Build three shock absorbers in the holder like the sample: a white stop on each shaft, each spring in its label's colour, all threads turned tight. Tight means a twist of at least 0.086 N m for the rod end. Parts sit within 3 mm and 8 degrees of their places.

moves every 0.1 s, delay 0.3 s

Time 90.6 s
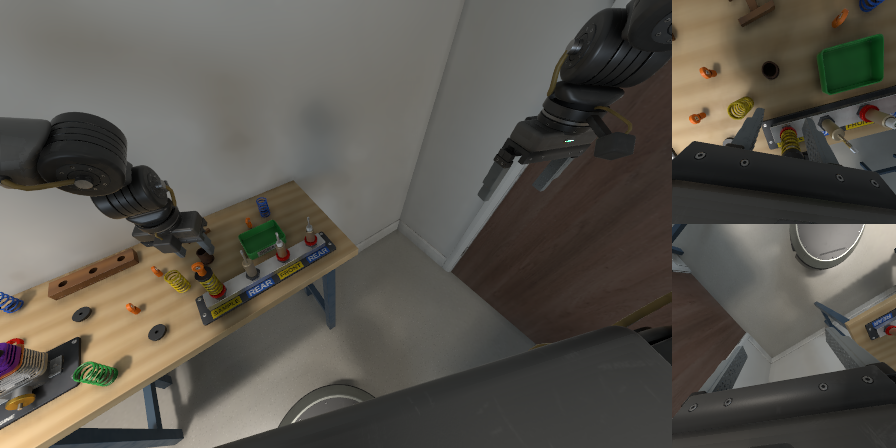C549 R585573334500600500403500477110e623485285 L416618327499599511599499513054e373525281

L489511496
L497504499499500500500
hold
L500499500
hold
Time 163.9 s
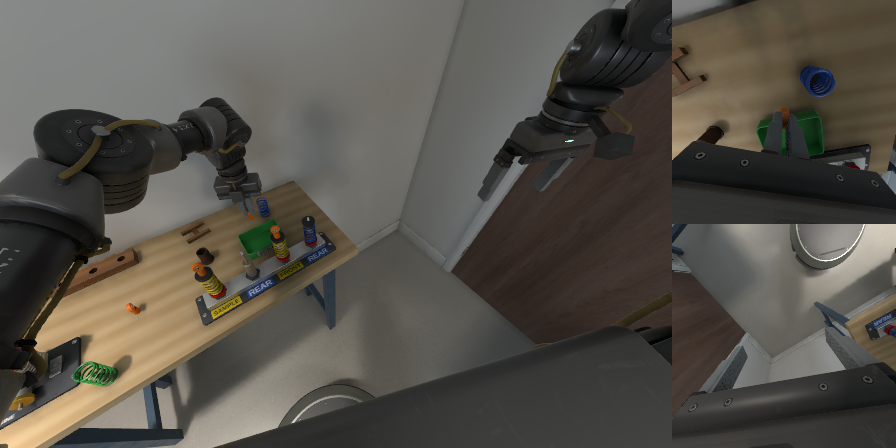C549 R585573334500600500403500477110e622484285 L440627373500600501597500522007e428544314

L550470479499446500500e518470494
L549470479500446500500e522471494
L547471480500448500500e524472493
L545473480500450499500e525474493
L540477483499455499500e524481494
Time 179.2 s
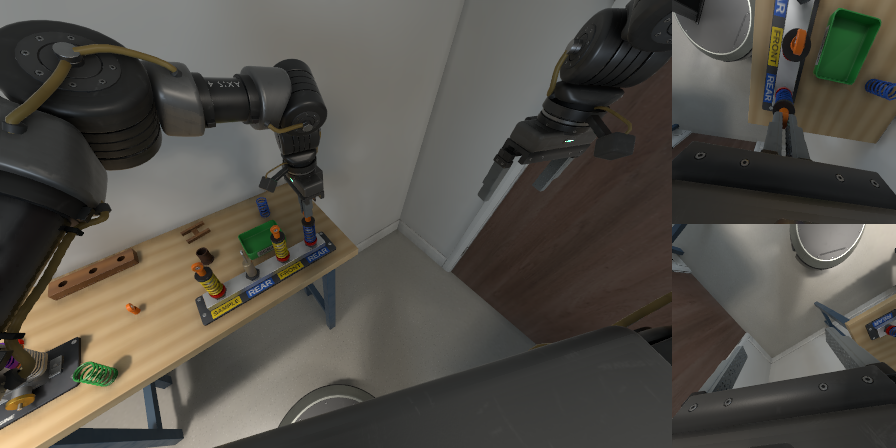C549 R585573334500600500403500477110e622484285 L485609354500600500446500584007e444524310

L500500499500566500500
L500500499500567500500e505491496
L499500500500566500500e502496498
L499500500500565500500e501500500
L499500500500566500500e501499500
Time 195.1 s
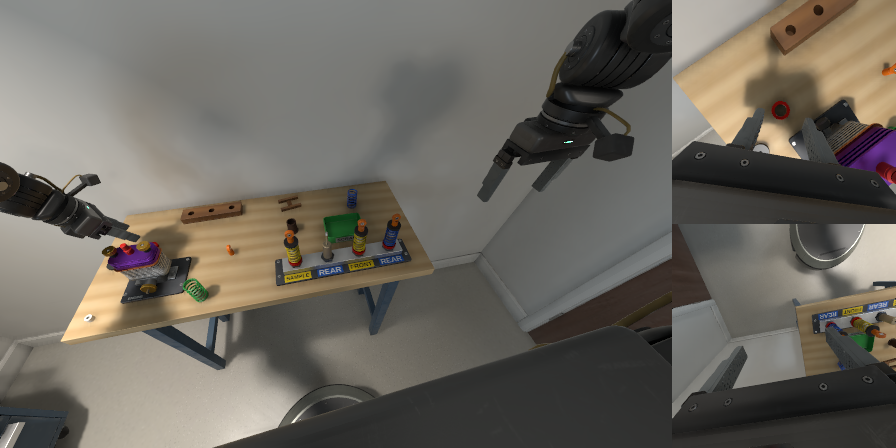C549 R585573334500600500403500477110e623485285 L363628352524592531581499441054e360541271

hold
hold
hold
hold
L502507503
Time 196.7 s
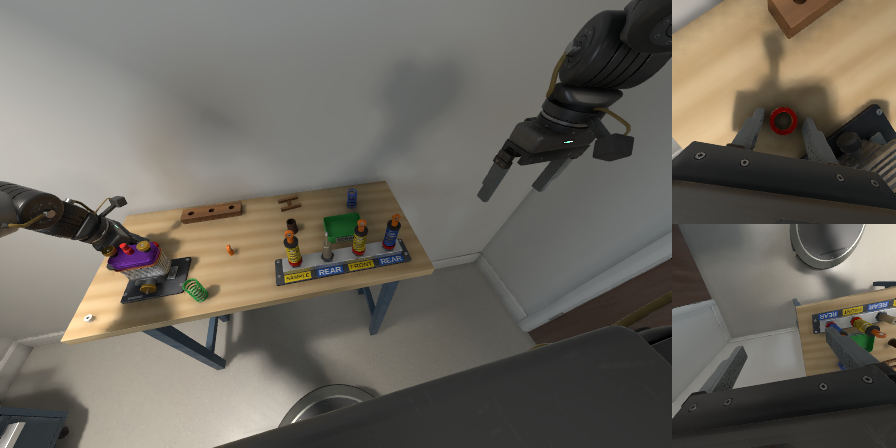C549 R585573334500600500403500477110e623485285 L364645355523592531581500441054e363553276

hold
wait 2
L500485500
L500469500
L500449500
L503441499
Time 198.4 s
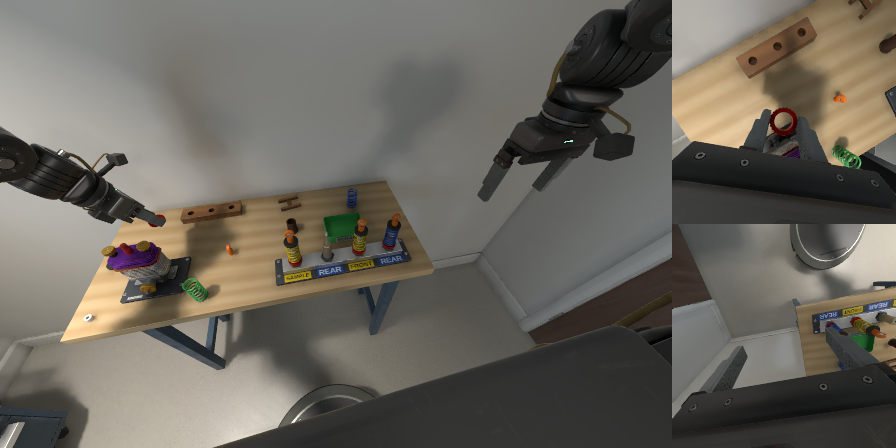C549 R585573334500600500403500477110e622484285 L391612352519592534587501450036e362532271

L567488494500492500500e532482529
L568488494500492500500
L568487494500493499500
L566488494500493499500
L567488494500493500500
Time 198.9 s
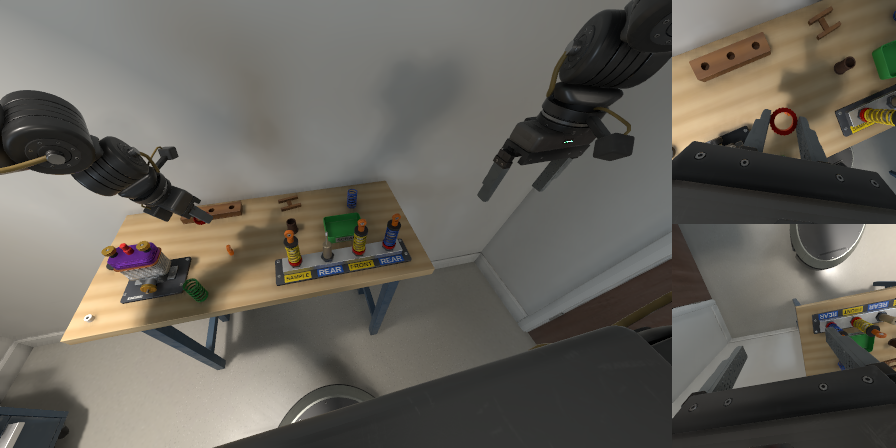C549 R585573334500600500403500477110e623485285 L424606349514592536592501462036e373526282

L567488494500492500500e560481529
L567488494500492500500e564480524
L567487494500492500500
L567488493500493500500
L565488494500493500500
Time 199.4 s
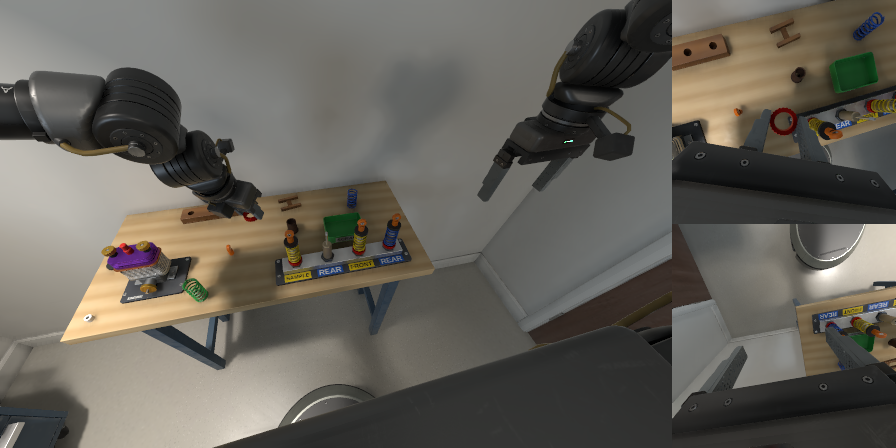C549 R585573334500600500403500477110e623484285 L457600346510592538596501473036e397518297

L558495494500494499500
L548503496500495499500
L531518497500496500500
L516530498
L505533499
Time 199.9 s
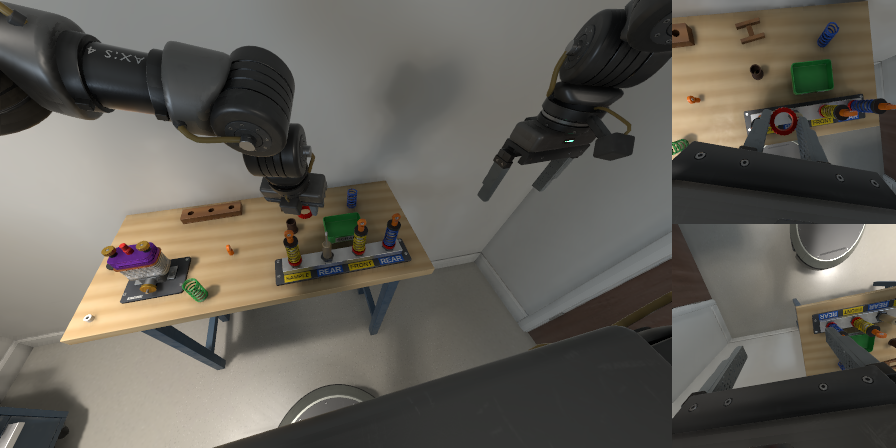C549 R585573334500600500403500477110e622484285 L489595343505592539599501486036e429511305

L501528500e504517507
L499517500e502510504
Le501503501
hold
hold
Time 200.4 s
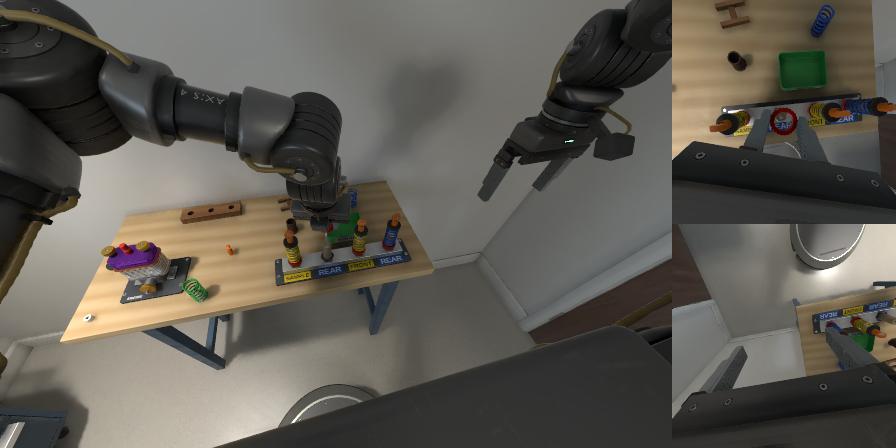C549 R585573334500600500403500477110e623484285 L498607343504592539599501489036e440519309

hold
L500512500500500499500
L500524500
L500532500
L500532501
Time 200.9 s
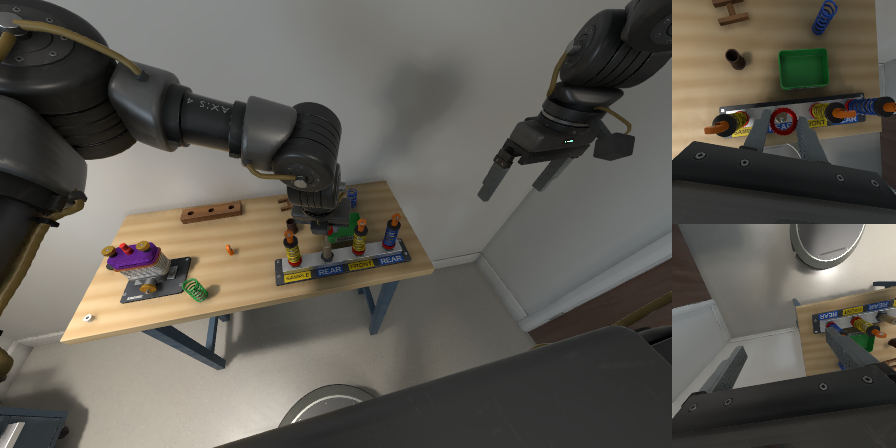C549 R585573334500600500403500477110e622485285 L498609343504592539599501489036e440520309

L500533500
L500533500
L499530499
L499527500
L500521500
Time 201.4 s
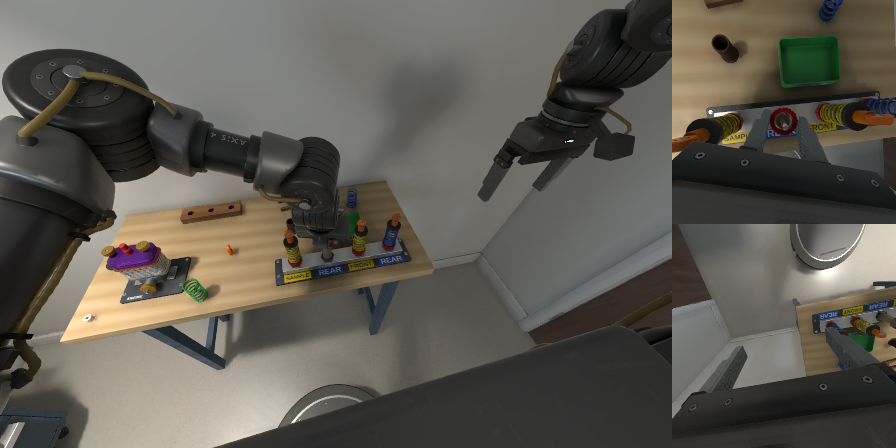C549 R585573334500600500403500477110e622484285 L498623343504592539599500489036e441531312

L500515500500499500512
hold
hold
L500500500
Le502498500
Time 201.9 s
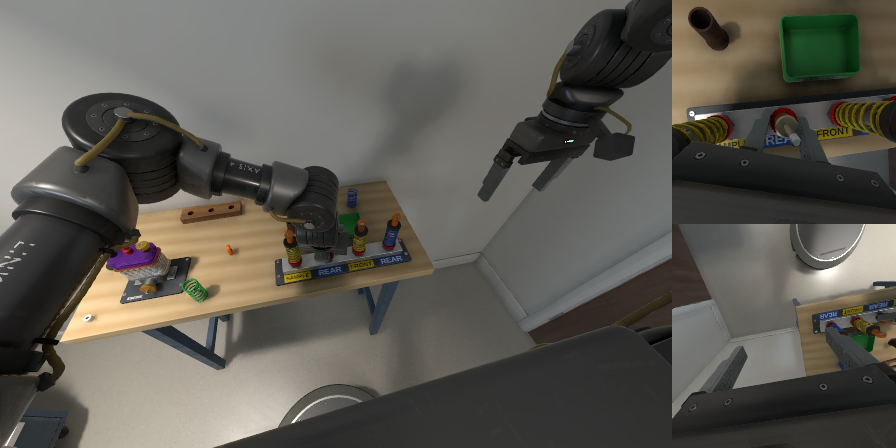C549 R585573334500600500403500477110e623484285 L498635343504592539599500489036e442540314

hold
hold
hold
hold
L500484500
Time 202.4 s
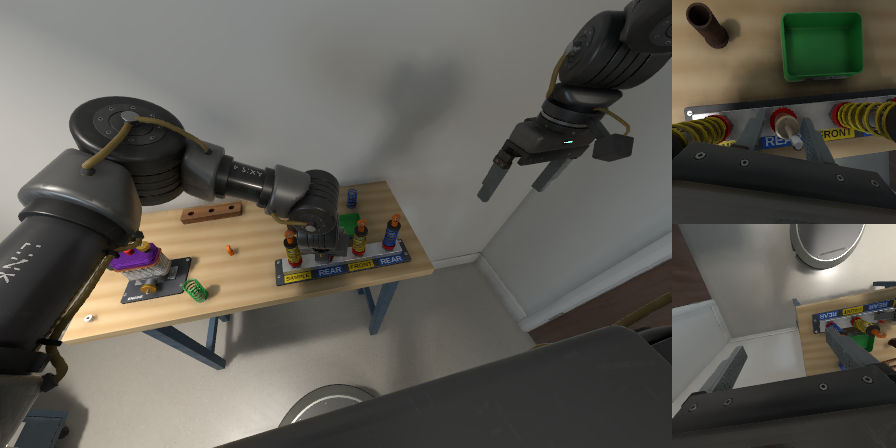C549 R585574334500600500403500477110e623485285 L498636343504592539599500490049e443540314

L500466500
L500447500
L500437499e493452488
L500430499
L498431499
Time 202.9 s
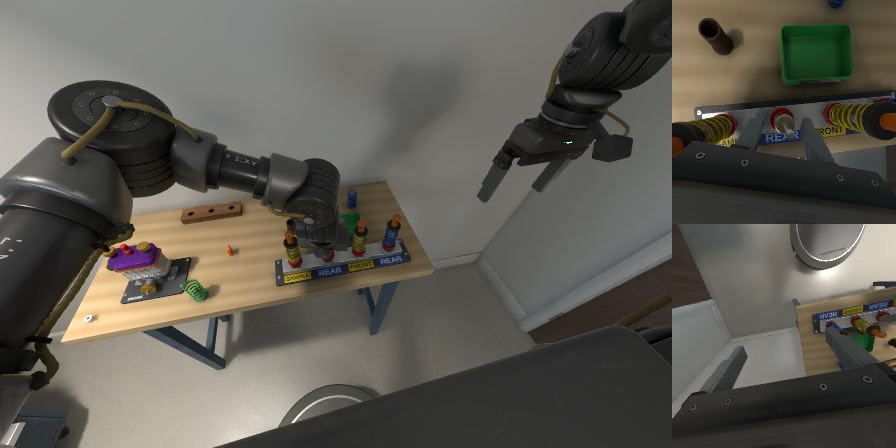C549 R585574334500600500403500477110e623485285 L498628343504592539599500490049e442536313

L491443498499500500500
L481462495498500500483
L464485490497499500500
L449501486496498500500
L438514483495498500500e444504492
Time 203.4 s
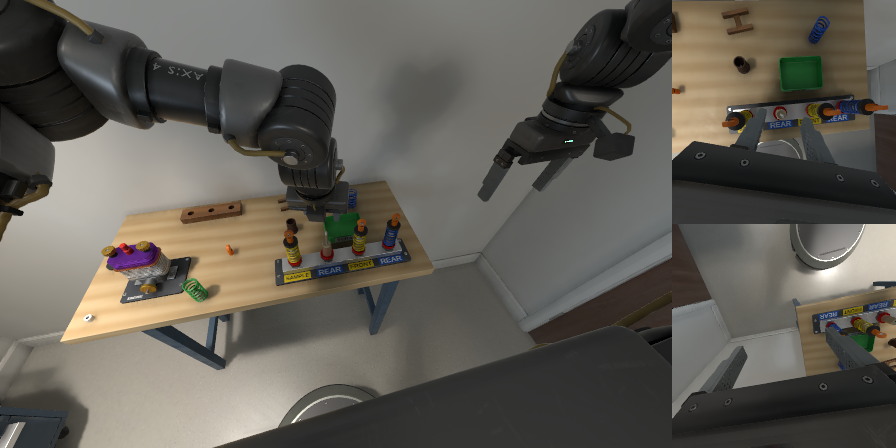C549 R585573334500600500403500477110e622485285 L494596342504592538599500490045e435512306

L434518482495498501500
L434519481494498501500
L434519480494498501500
L434520480494498500500
L432520480494497500500
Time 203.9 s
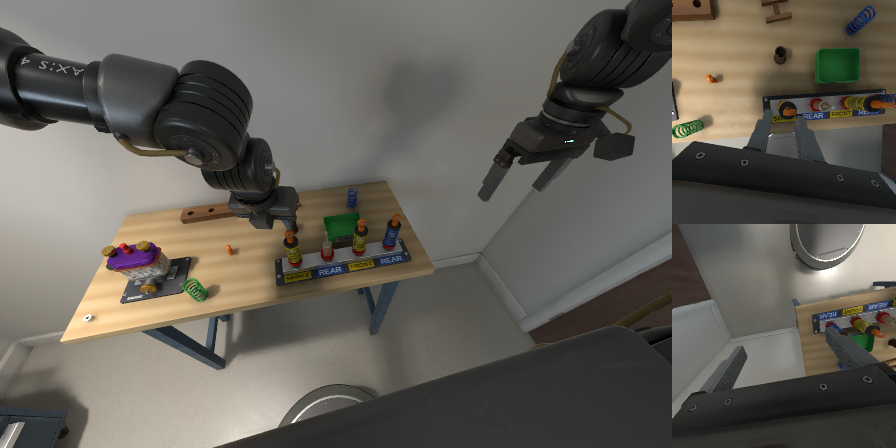C549 R585573334500600500403500477110e623485285 L470599335503595532600500493032e415512302

L432520480494497500500e443516469
L434519480495498501500e447514465
L435518480495498501500e451516462
L434519481495498501500e453519459
L433519481494497500500e457519457
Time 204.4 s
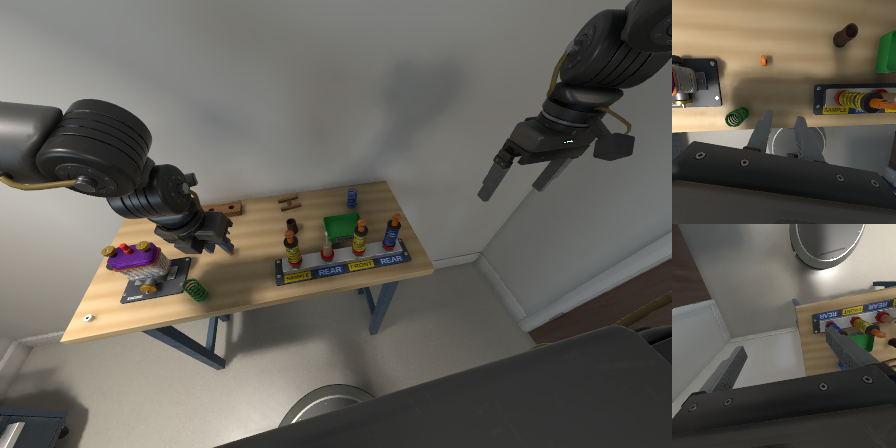C549 R586573334500600500403500477110e623485285 L437609325502597523600499497032e385521291

L432519480494497500500
L434519480495498500500
L434519480495498501500
L433519480495498501500
L434518481494498501500e482514465
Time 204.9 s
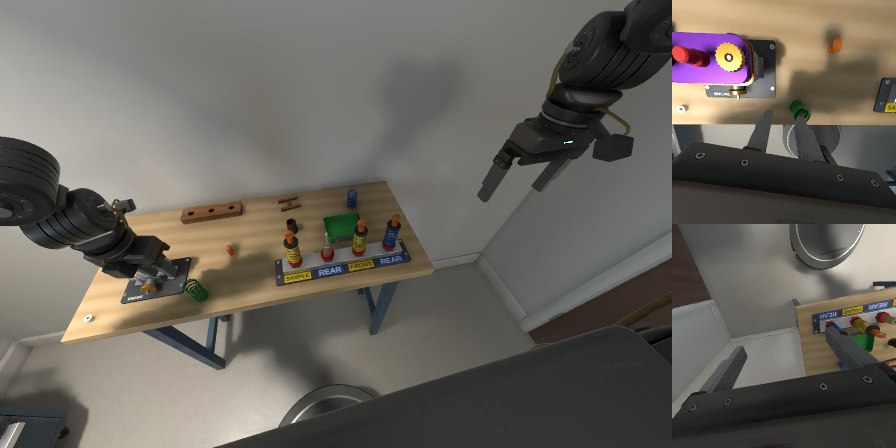C549 R585573334500600500403500477110e623485285 L404619316501599514600499501032e362530270

L434519481494498500500e485511467
L436518482495498500500e489510473
L442519483496498500500e492512480
L453520486496498501500e495511489
L469522491e498510497
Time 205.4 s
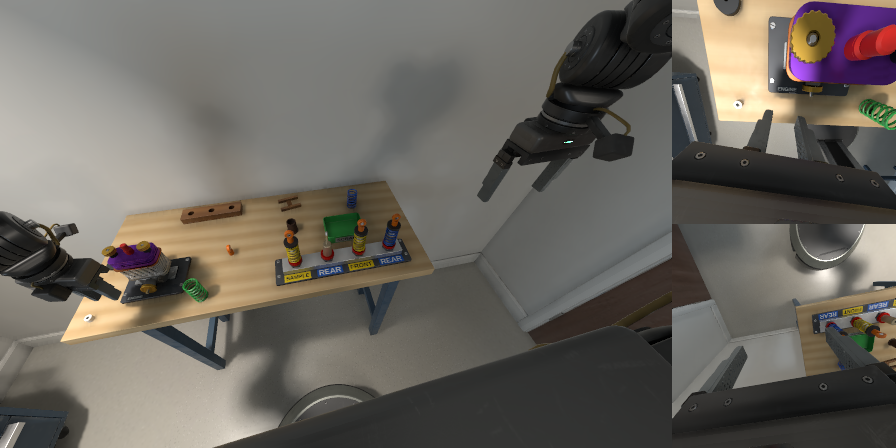C549 R585573334500600500403500477110e623485285 L372628306501600505600499504032e351538251

L483521495
L493514498
L498505500
L500501500500500500500
hold
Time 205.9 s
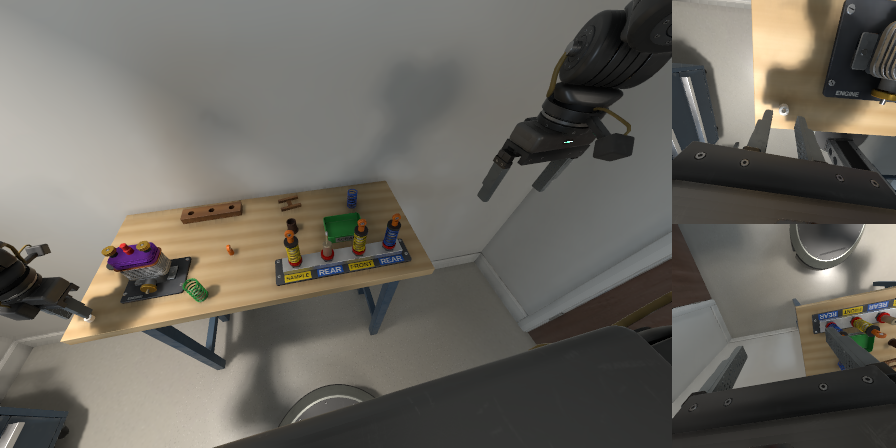C549 R585573334500600500403500477110e623485285 L354638301501600500600499506032e348543245

hold
L501508501
L502515501500499501500
L502518501
L501515501
L501509500
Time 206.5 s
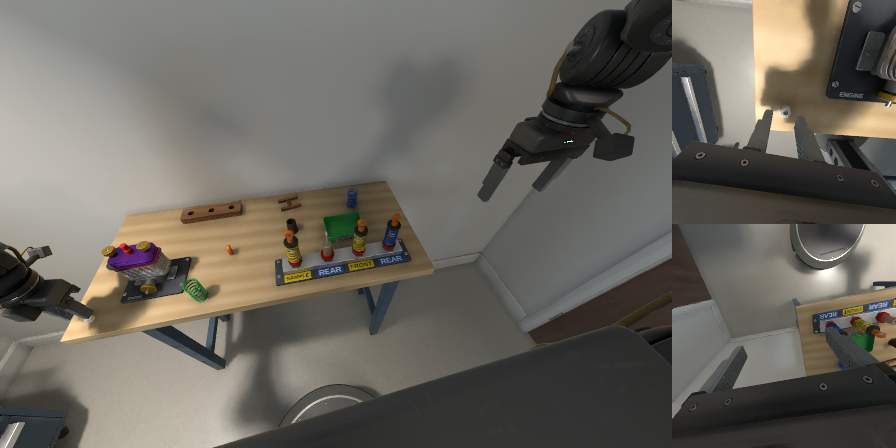C549 R585573334500600500403500477110e623485285 L354639301501600500600499506032e348544246

hold
L500500500
L500500500500500500468
hold
hold
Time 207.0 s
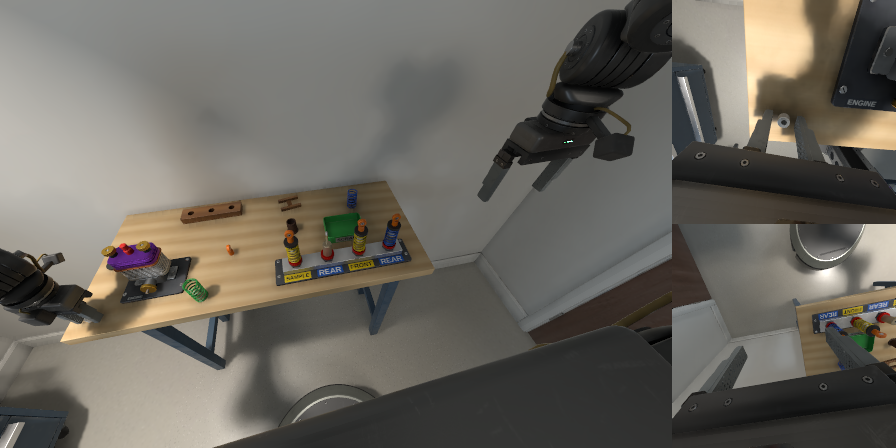C549 R585573334500600500403500477110e623485285 L354646301500600500600500507032e349547248

hold
hold
hold
hold
hold
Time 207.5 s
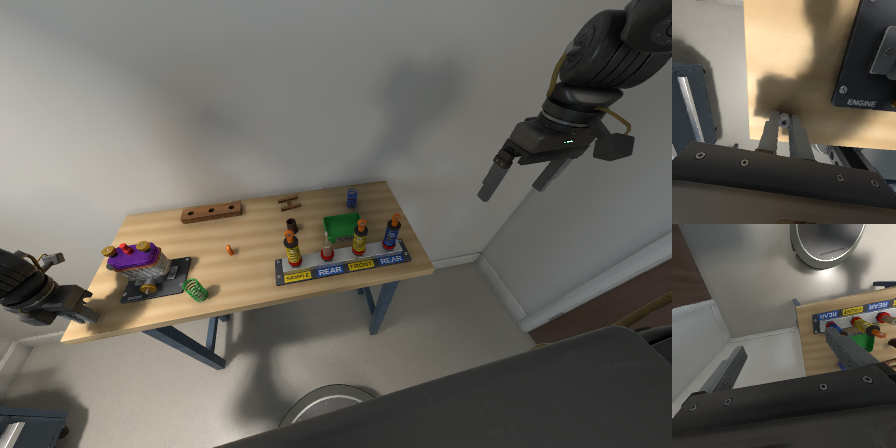C549 R585573334500600500403500477110e623485285 L354646301500600500600500507015e349547248

L501485501
L504470502500500499500
L515460505
L529462507
L546469513
L557477517
L564482519e517483537
